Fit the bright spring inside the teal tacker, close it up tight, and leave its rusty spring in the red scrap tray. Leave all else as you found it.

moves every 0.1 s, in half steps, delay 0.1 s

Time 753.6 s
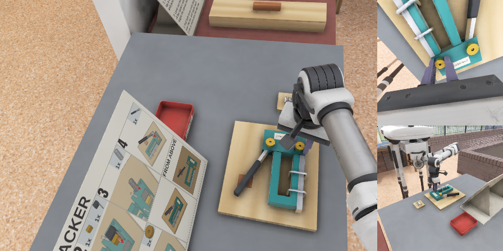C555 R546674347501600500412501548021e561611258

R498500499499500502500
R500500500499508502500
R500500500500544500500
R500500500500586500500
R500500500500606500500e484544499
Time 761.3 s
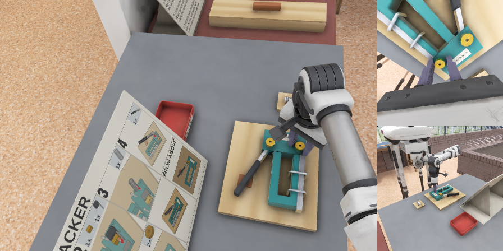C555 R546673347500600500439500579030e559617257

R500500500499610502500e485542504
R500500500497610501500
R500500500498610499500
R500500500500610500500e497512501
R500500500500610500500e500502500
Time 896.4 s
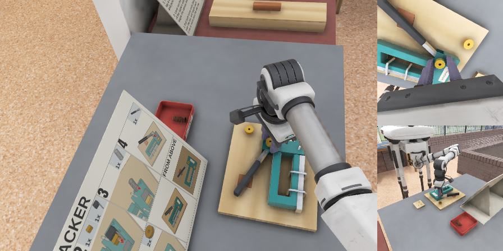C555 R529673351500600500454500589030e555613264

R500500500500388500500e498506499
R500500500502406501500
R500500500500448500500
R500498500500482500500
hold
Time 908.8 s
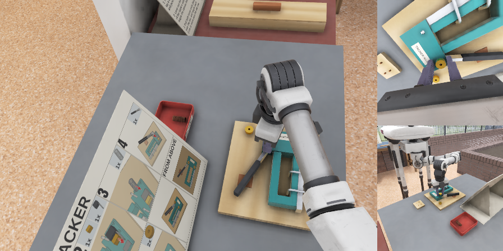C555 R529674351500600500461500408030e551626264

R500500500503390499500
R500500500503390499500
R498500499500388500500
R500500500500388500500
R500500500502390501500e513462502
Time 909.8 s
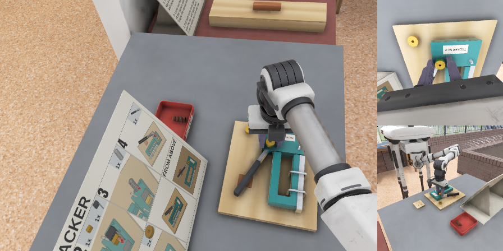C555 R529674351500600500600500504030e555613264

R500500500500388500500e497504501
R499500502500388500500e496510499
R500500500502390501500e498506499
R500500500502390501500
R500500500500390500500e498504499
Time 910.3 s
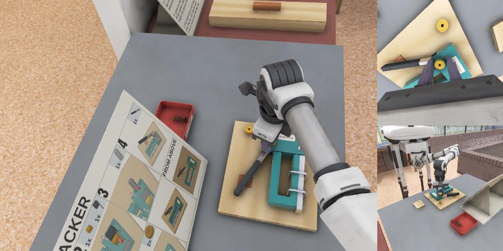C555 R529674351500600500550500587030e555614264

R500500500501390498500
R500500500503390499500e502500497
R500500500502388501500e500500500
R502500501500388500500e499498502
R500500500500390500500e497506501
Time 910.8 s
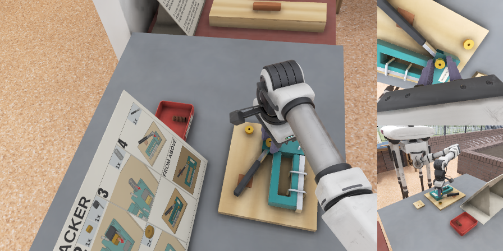C555 R529674351500600500453500588030e555613264

R500500500500394500500e500502500
R500500500500426500500
R500500500500468500500
hold
R500500500500500500471
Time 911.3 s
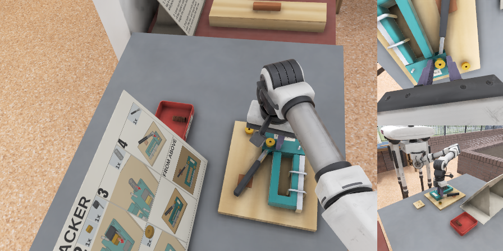C555 R529674351500600500406500534030e556612265

hold
hold
hold
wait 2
R500500500500504500500
R500500500500538500500
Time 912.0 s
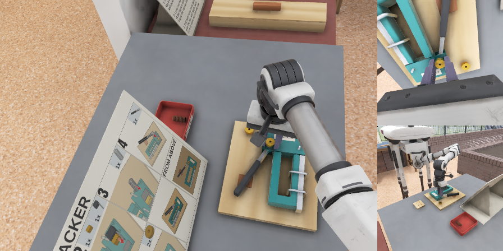C555 R529674351500600500406500534021e556612265

R500500500500580500500
R500500500500606500500
R500500500500614500500e487540498
R500500500498616499500
R499500502498614499500
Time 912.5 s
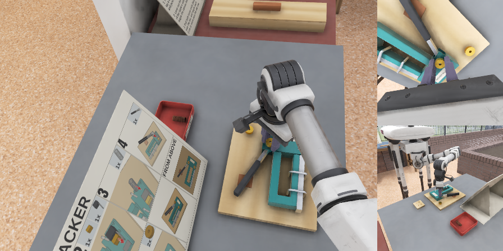C555 R529674351500600500459500591021e553620264

R499500502497614501500
R499500502499614502500
R499500502500614500500e492534502
R499500502500614500500
R499500502500616500500
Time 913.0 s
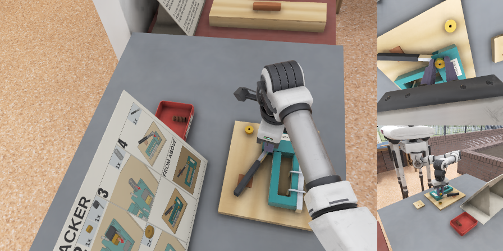C555 R529674351500600500558500582021e551628264

R499500502500616500500e501494503
R501500503499614502500
R501502503499614502500
R501500503499616502500e498504503
R501500503500616500500e503486499
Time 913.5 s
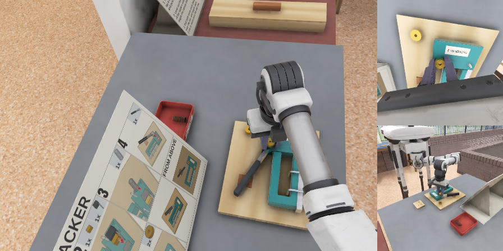C555 R529674350500600500600500502021e551629264

R501500503498614499500
R501500503497614501500
R501500503500616500500e500498500
R502500504500614500500e503488499
R503502502500596500500
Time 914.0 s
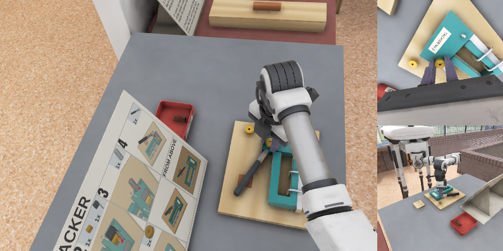C555 R529674351500600500551500414021e551629264

R502500501500574500500
R502502501500562500500
R502502501500556500500
R502502501500556500500e503486499
R502502501497556501500e504472501
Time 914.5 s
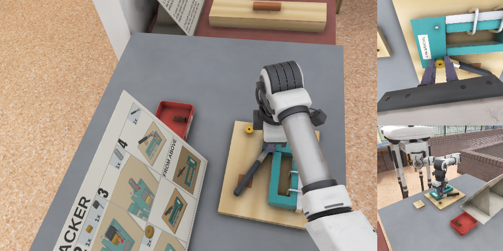C555 R529674351500600500486500401021e551631264

R502502501497538501500
R502502501500518500500
hold
hold
R502500501500518500500
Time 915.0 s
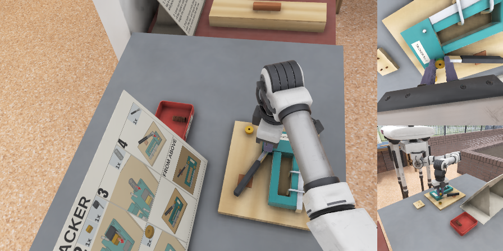C555 R529674351500600500459500409021e551627264

R502500501500534500500
R502500501500528500500
hold
hold
R502500501500520500500
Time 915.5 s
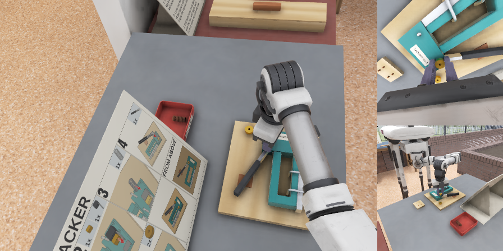C555 R529674351500600500444500417021e551628264

R502500501498536499500
R502500501498528499500
R502500501500512500500
hold
hold
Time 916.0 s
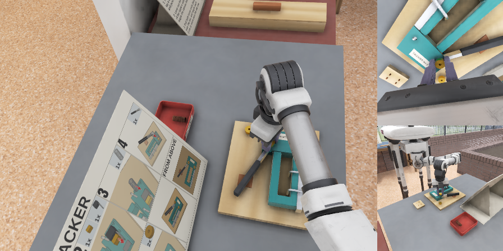C555 R529674351500600500431500428021e551630264

R502500501500518500500
R502500501500534500500
R502500501500528500500
hold
hold
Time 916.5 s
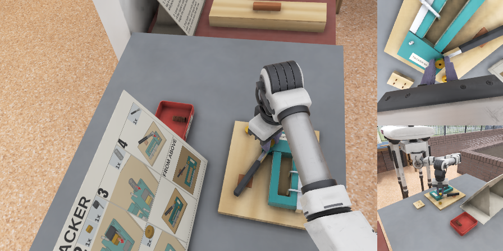C555 R529674351500600500419500441021e550631264

R502500501500520500500
R502500501500536500500
R502500501500528500500
hold
R502502501500504500500
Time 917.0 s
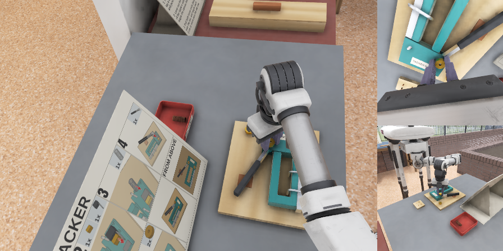C555 R529674351500600500411500454021e550632264

hold
R502502501500502500511
hold
hold
hold
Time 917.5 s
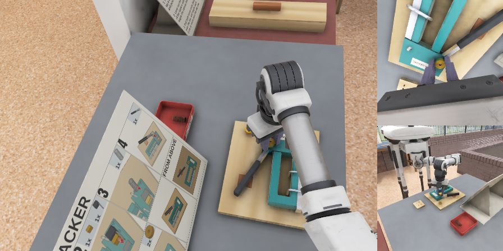C555 R529674351500600500410500456029e550632264

R500498500
R500484500
R499470502500496500500
R497466505500476500500
R493472507500450500503
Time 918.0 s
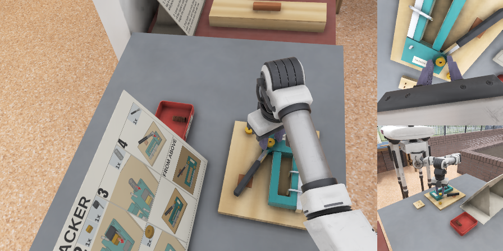C555 R529671351500600500411500455032e550630265

R493484507500418500500
R494492508500396500500
R494498508500388500500
R494498508502386501500
R493500510503384499500
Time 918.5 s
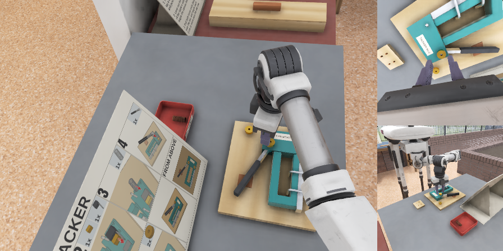C555 R528667353500600500464500407035e551622267

R492500509503384499500
R491500510500386500500e508458510
R492500512500386500500
R492500512502384501500
R492500509503384499500e497498508
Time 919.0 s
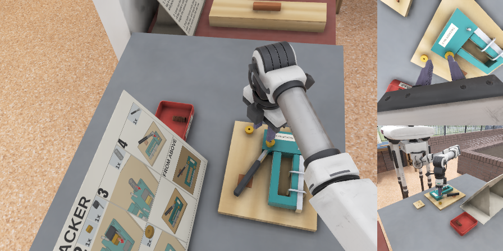C555 R526667356500600499563500423035e552612270

R493500510503384499500e494502508
R493502510503386499500e492510509
R492500512500386500500e495500511
R492502512500384500500e492506512
R491500510500384500500e493502510
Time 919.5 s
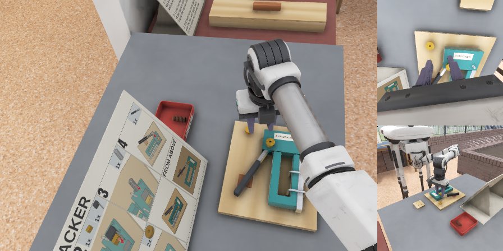C555 R524667358500600500599500516035e551612272

R492500509502386501500e499492509
R493500510502386501500e496500509
R493502510502384501500e495502511
R493502510500384500500e497496512
R492502509500384500500e495500511
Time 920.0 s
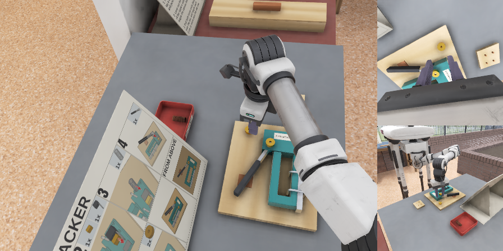C555 R522667361500600500535500594035e550612275

R493502510503386499500e496500509
R494504508503386499500e493510507
R496504507500384500500e494504508
R496508507500390500500e499492509
R494518508500418500500
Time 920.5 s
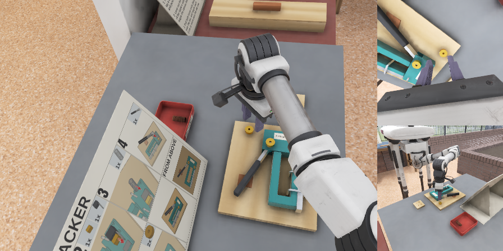C555 R520668363500600500436500577035e548612278

R492528509500450500500
R493522507500478500500
hold
hold
hold
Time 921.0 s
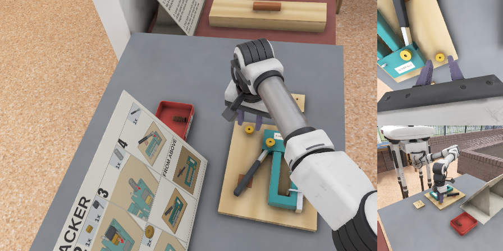C555 R519672365500600500410500544035e548611280

R500520500
R500536500
R500540500
R500530500
R500518500
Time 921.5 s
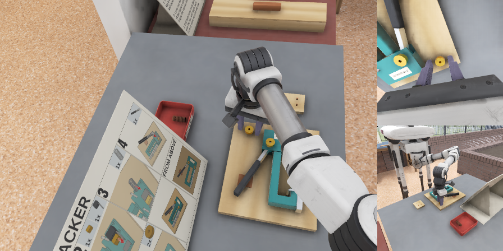C555 R519679365500600500410500544035e547614280

hold
hold
R500500500502498501465
hold
R500500500500500500500
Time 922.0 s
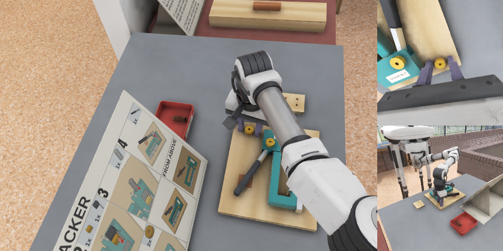C555 R519680365500600500410500543035e547615279

hold
hold
hold
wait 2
R500480500
R500460500
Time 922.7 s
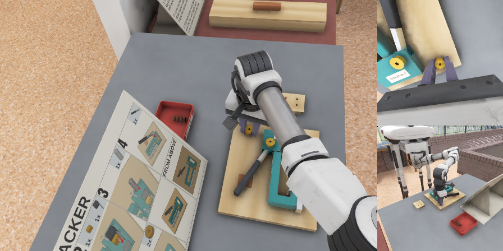C555 R519680365500600500410500543021e547615279

R500448500
R503448499
R514456490e511484491
R528468480e508504477
R548484468e510520456
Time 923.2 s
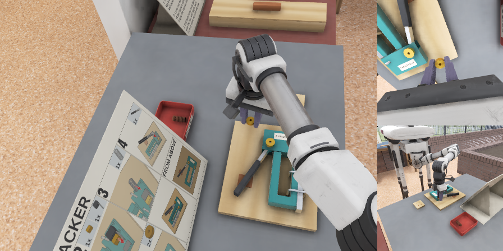C555 R520669364500600500410500544021e549610279

R565496457e520514446
R575502449e531504439
R579502447
R571506452
R561508459
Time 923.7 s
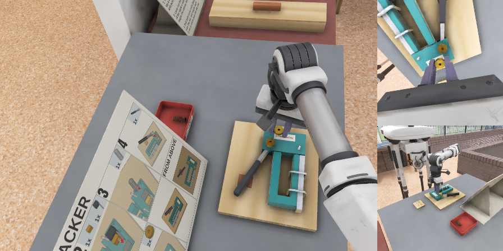C555 R536667353499600500410499543021e556612265

R541516472
R522520486
R509516494
R503506499
hold
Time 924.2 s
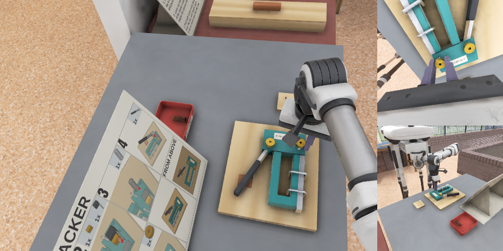C555 R546670347500600500410500543021e560612257

hold
hold
R500504500
R500508500
R500510500
R500508500
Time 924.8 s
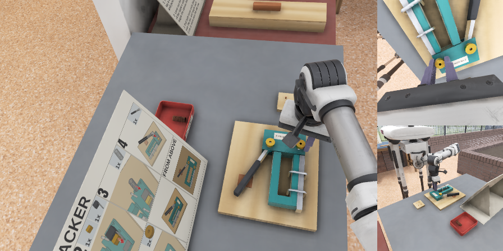C555 R546671347500600500410500543021e560613257

R500508500
R500508500
R500510500
R500508500
R500500500
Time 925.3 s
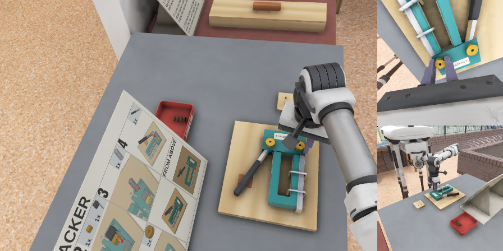C555 R546673347500600500410500543021e560613257

hold
hold
hold
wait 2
R500500500500546500500
R500500500500590500500
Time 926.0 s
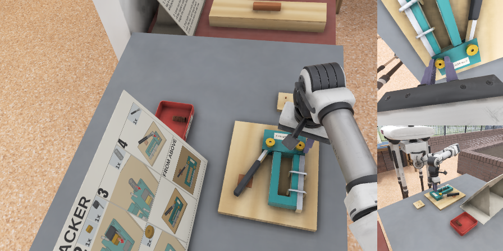C555 R546673347500600500411500546021e560613257

R500500500500608500500
R500500500499610502500e484544502
R499500502499610502500
R499500502497610501500
R499502502498610499500
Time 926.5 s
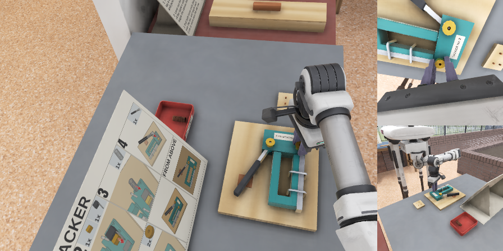C555 R546673347500600500489500599021e557623257

R499502502500612500500e495516504
R499502502500612500500e499504502
R499502502500610500500
R501502503499610502500e500496500
R501502503499610502500
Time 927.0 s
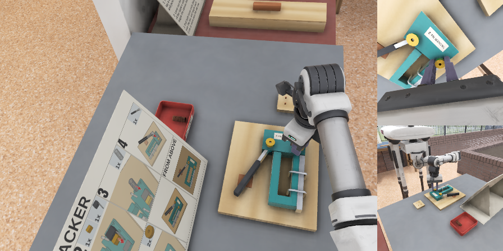C555 R546673346500600500578500562021e555628258

R501502503500612500500e496510507
R501502503500612500500e501496503
R501502503500610500500
R501502503500610500500e499502502
R501502503499612502500e502490501
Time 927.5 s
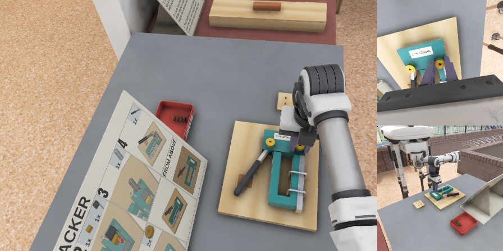C555 R546673346500600500594500467021e555628257

R502502504499612502500
R502502504499610502500e500498500
R502502504498610499500e500494500
R503502502498610499500
R503502502498612499500e498500503
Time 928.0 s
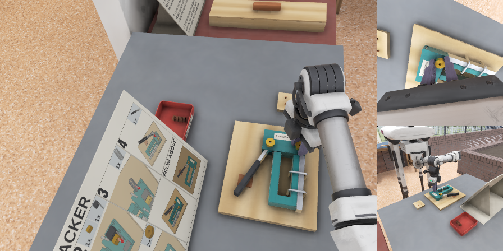C555 R546673346500600500523500403021e555628258

R503502502498612499500e501492498
R503502502500610500500
R502502501498610499500e501494498
R502502501497604501500e501488503
R502502501499566502500
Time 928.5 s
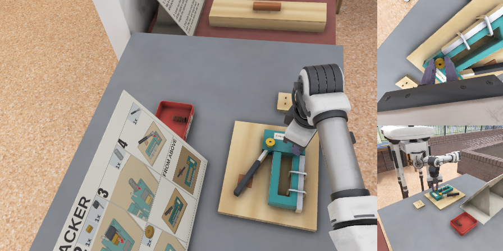C555 R546673347500600500430500429021e555628258

R502502501500526500500
hold
hold
R502502501500500500510
R502502501500500500509
hold
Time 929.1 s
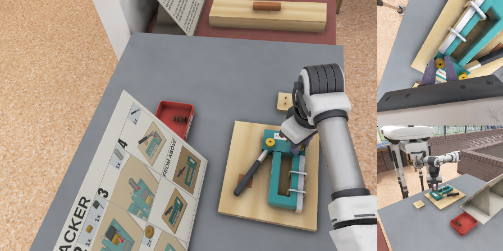C555 R546673347500600500417500444021e555628258

hold
R500500500500492500500
R500500500500454500500
R500500500500414500500
R500500500500394500500
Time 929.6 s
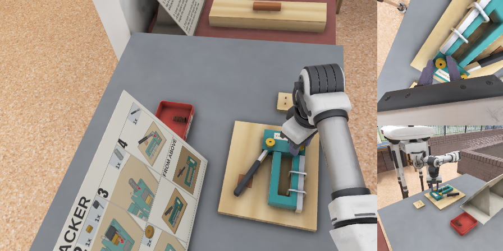C555 R546673347500600500431500428030e556625258

R500500500500390500500
R500498500503390499500
R498498499503390499500e518454498
R498500499502388501500
R500500500500388500500e513462502
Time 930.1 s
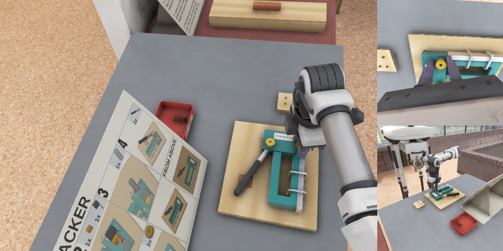C555 R546673347500600500524500403030e560614257

R500500500501390498500e503494499
R500500500503390499500e501502498
R500500500502390501500e498508499
R502500501500390500500
R502500501501390498500e498504499
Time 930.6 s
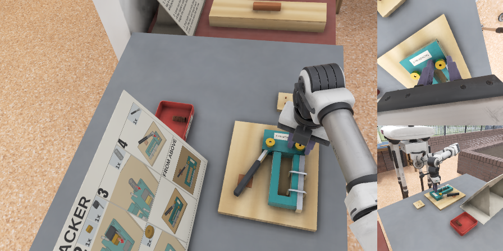C555 R546673347500600500595500468030e560612258

R500498500503390499500e501500498
R500500500502390501500e499504497
R500500500500388500500e500498500
R500500500500390500500e497506501
R500500500500390500500e498502499
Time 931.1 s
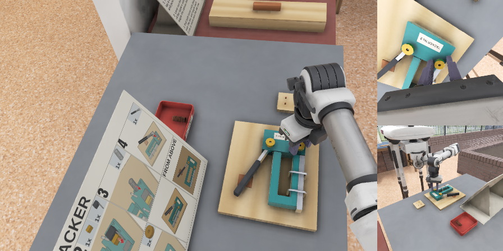C555 R546673347500600500577500563030e560613258

R500500500502390501500e503494499
R500500500502388501500e501500498
R500500500503388499500e501502498
R500500500501390498500e497506501
R500500500501390498500e502494501
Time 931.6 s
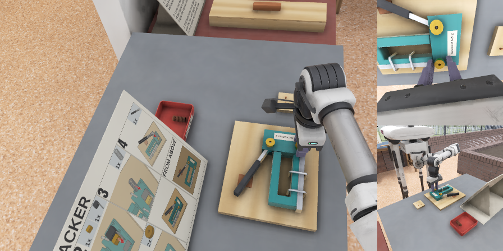C555 R546673347500600500498500600030e560613257

R500500500500390500500e497504501
R500500500500390500500e500498500
R500500500502396501500
R500500500500434500500
R500498500500474500500
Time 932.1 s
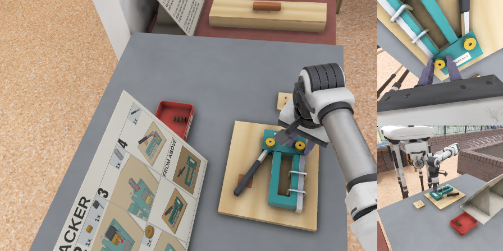C555 R546673347500600500415500553030e561611258

hold
R498500499500500500471
hold
hold
hold
